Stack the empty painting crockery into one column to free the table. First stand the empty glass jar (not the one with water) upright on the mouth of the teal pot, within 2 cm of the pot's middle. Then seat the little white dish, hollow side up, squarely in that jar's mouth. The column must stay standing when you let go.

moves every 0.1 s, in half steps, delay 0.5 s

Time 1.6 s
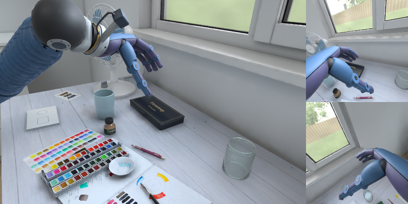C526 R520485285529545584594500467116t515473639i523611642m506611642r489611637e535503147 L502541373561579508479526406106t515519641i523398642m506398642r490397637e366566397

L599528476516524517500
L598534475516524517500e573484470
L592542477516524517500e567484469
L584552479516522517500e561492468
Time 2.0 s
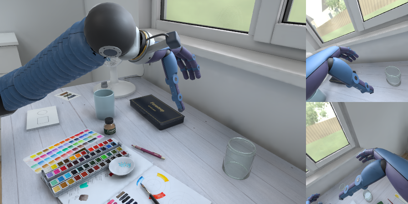C526 R521485284529545584594500467116t515473639i523611642m506611642r489611637e535503146 L524546367550586508459532415106t515519641i523398642m506398642r490397637e386565392

L564558485510516512500e544508471
L538560490504508504500e522524478
L517542497e507524486
L504520502
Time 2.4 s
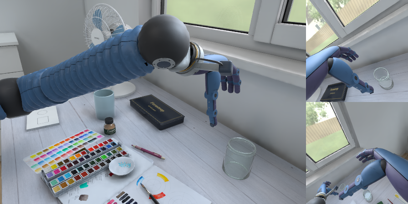C526 R521485284529545584594500467116t515473639i523611642m506611642r489611637e535503146 L545553361539591511440535428106t515519641i523398642m506398642r490397637e402561385

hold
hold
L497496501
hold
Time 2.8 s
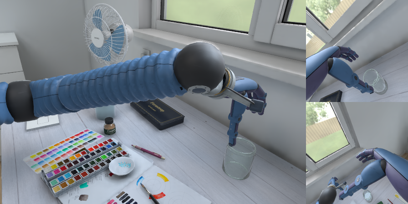C526 R521485284529545585594500467116t515473639i523611642m506611642r489611637e535503147 L556564358533593514431534436106t515519641i523398642m506398642r490397637e412560380

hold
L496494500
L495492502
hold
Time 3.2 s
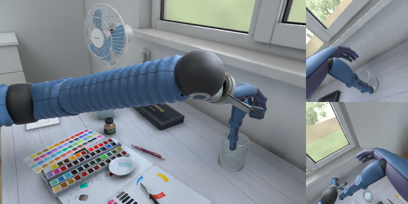C526 R521485284529545585594500467116t515473639i523611642m506611642r489611637e535503146 L557567358534593514431534436106t515519641i523398642m506398642r490397637e412562379

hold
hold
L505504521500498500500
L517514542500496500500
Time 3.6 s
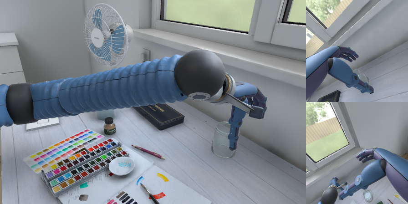C526 R521485284529545585594500467116t515473639i523611642m506611642r489611637e535503146 L557567358534593514431534436106t515519641i523398642m506398642r490397637e412562379

L519530561498494499500
L513542567499494497500
L495552560501494498500e481520506
R496496500 L479556547501494498500e470524510
L471552535
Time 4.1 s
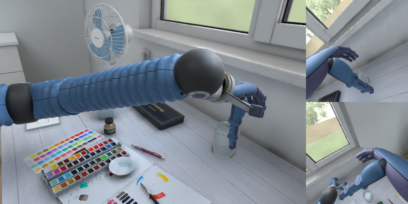C526 R521485284529545585594500467116t515473639i523611642m506611642r489611637e535503146 L557566359534593514431534436106t515519641i523398642m506398642r490397637e412562379

L475540523501496498500
L479530516
L483524512500498500500
L490512506
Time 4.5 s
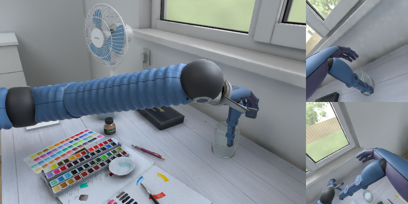C526 R521485284529545585594500467116t515473639i523611642m506611642r489611637e535503146 L560576373533593515434534433106t515519641i523398642m506398642r490397637e410565379

L495502502
hold
hold
Lt500496500i500504500m500504500r500504500
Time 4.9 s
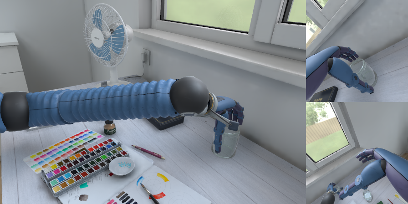C526 R520485284529545585594500467116t515473639i523611642m506611642r489611637e535503146 L555585378534593516436535431106t515519641i523398642m506398642r490397637e403570381

Lt500493501i500508500m500507500r500507500
Lt500493502i500510500m500510500r500510500
Lt500490500i500511500m500511500r500510500
Li500511500m500511500r500511500
Li500505500m500505500r500510500
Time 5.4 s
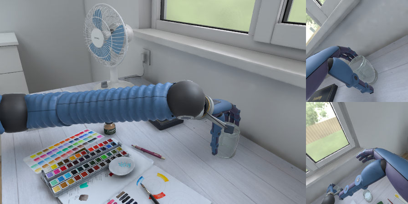C526 R520485284529545585594500467116t515473639i523611642m506611642r489611637e535503146 L554587379534593516437535431106t515519641i523398642m506398642r490397637e402571382

Lt499495500i500505500m500505500r500505500
Lt500493499i500499500m500504500r500503500
Lt500497501i500501500m500501500r500503500
Lt500498504i500505500m500501500
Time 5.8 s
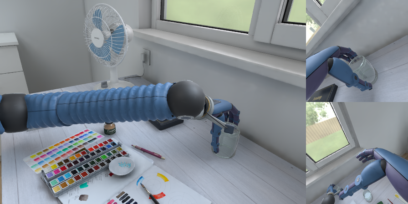C526 R521485284529545585594500467116t515473639i523611642m506611642r489611637e535503146 L554587379534593516437535431083t515508643i523411642m506410642r490409637e402571382

Lt500493504i499510499m500504499
Lt500489503i499510499m500505499
hold
Lt501489500i500508499m500503499r500502500
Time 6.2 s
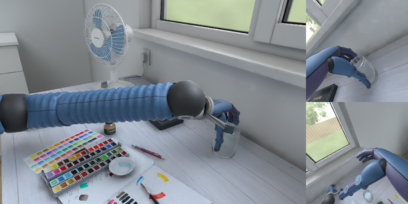C526 R521485284529545585594500467116t515473639i523611642m506611642r489611637e535503146 L554587379534593516437535431077t515505642i523413642m506415642r490416637e402571382

hold
Lm500503500
hold
Li499510499
hold
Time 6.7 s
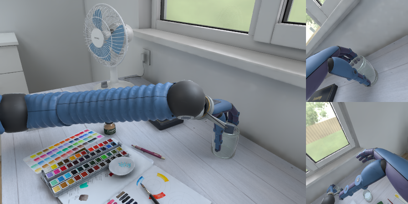C526 R520485284529545585594500467116t515473639i523611642m506611642r489611637e535503146 L554587379534593516437535431070t515502646i523417642m506418642r490419637e402571382

hold
hold
L498496499
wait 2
L498470499
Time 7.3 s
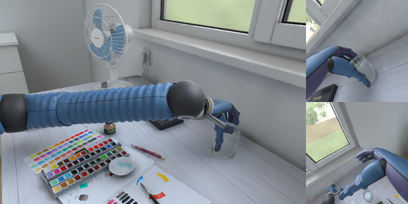C526 R521485284529545585594500467116t515473639i523611642m506611642r489611637e535503146 L554587379534593516437535431073t515504643i523415642m506416642r490421637e402571382

L498442499e514474503
L495412502500498500500e514460507
L486398506t502486503m500505499e510456512
L468394515500492500500e499458515
L450398524500486500500e488460519
L430416532500484500500e470470523
L415440540500484500500e452482529
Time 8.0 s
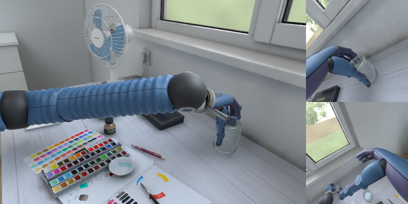C526 R521485284529545585594500467116t515473639i523611642m506611642r489611637e535503146 L555582379534593516437535431073t515504643i523415642m506416642r490421637e403568382

L404464548500484500500e436492533
L401480551500484500500t500488502i499512499e428498531
L398490552499484502500e423502529
L396494551499484502500e419502527
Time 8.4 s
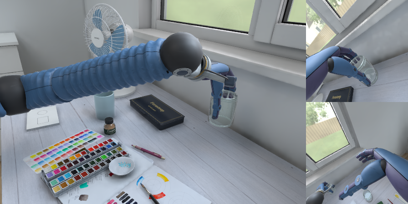C526 R521485284529545585594500467116t515473639i523611642m506611642r489611637e535503146 L547560383533593518442535427072t516502644i523415642m506416642r490421637e402559386

L397498549499484502500e419502524
L397496549500484500500e418500521
L397496549500484500500e417498519
L397496549501484503500e416496516
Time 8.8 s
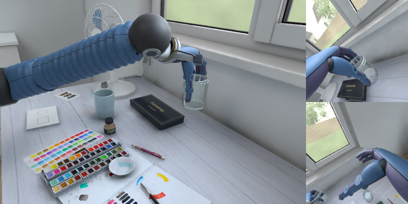C526 R521485284529545585594500467116t515473639i523611642m506611642r489611637e535503146 L527554393531593522451535421072t516502644i523415642m506416642r490421637e389556393

L399496550501484503500t500487502m500506498e417492514
L399496550500484500500e414490511
L399496550500484500500e413490508
L399494550499484502500e412486505
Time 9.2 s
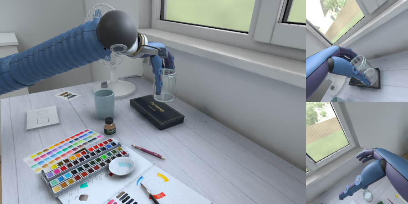C526 R520485285529545585594500467116t515473639i523611642m506611642r489611637e535503146 L506554404528593525460535415072t515503644i523415642m506416642r490421637e371556398

L399496550499488502500e407482503
L401496546e400476499
L412500541500496500500
L428504533
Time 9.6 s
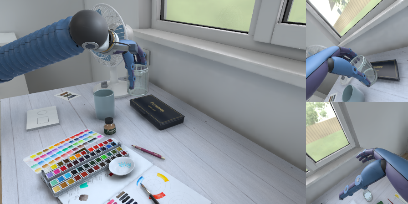C526 R520485285529545584594500467116t515473639i523611642m506611642r489611637e535503146 L485554415525593528470535411073t515503644i523415642m506416642r490421637e351554402

L451518522
L469522513
L487514504
hold
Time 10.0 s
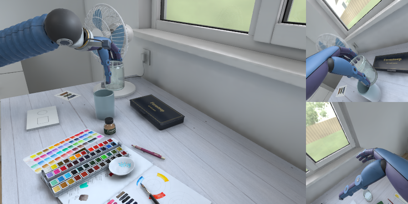C526 R520485285529545584594500467116t515473639i523611642m506611642r489611637e535503146 L464554426522593530476535409073t515503644i523415642m506416642r490421637e330550402

Lt502486502
hold
hold
hold
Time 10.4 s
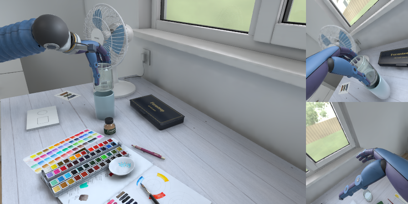C526 R520485285529545584594500467116t515473639i523611642m506611642r489611637e535504146 L454558431522593530477535409073t514503644i523415642m506416642r490421637e317547401

hold
L503496495
hold
hold
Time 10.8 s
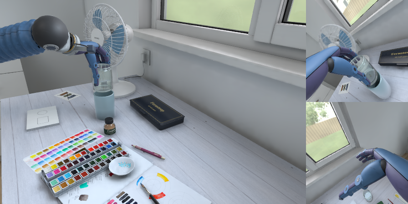C526 R520485285529545584594500467116t515473639i523611642m506611642r489611637e535503146 L454559431522593530477535409073t515503643i523415643m506416642r490421637e316547401

hold
L497504496
L496512496
L497514496
L499510497t500485503i499512498
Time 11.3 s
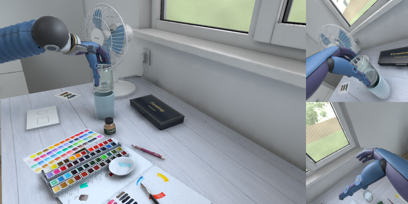C526 R520485285529545584594500467116t515473639i523611642m506611642r489611637e535503146 L455559431522593530477535409073t515504643i523415643m506416642r490421637e317547401

L499504497
hold
hold
hold
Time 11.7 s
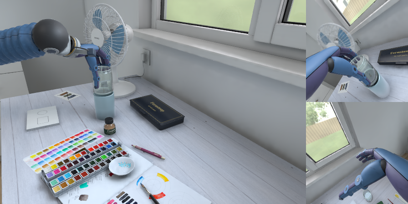C526 R520485285529545584594500467116t515473639i523611642m506611642r489611637e535503146 L454561431522593530477535409073t515504643i523415643m506416642r490421637e316547401

hold
hold
L496494498
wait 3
L499496497t500493501i499506499m500504499
Lt500501500i500501500m500501500
